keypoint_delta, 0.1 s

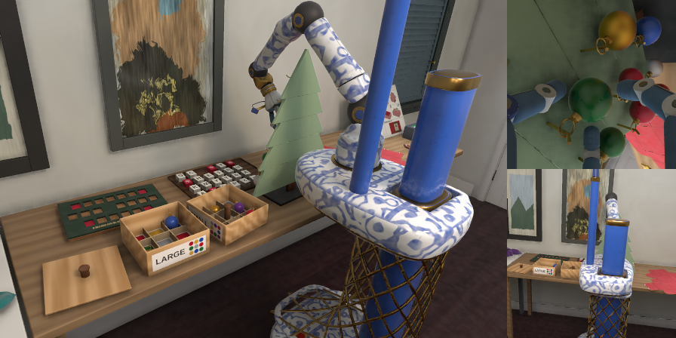R 160 445 1313, 51 76 -41, 26 32 91, 56, tips 0 -36 147, 31 18 147, -31 18 147. Base. Camera 707, 2 43 90, 100 -6 0

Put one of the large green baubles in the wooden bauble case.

R502503498500500500500500500t500500500i500501500m500500500 B500500500
